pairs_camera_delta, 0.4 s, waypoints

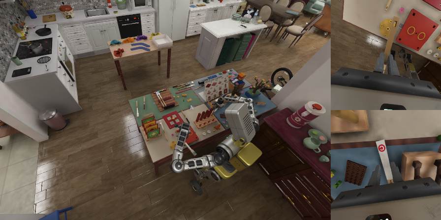R 645 -18 1738, -3 60 80, -56 -67 48, 28. L 148 254 1220, -3 60 80, 81 -45 37, 11. Base. Camera 1407, 3 -60 -80

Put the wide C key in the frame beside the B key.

R: position x=-1 y=+13 z=+17 | L: position x=+0 y=+0 z=+0 grip=-11 | base forward=+0 left=+0 turn_left=+0.0
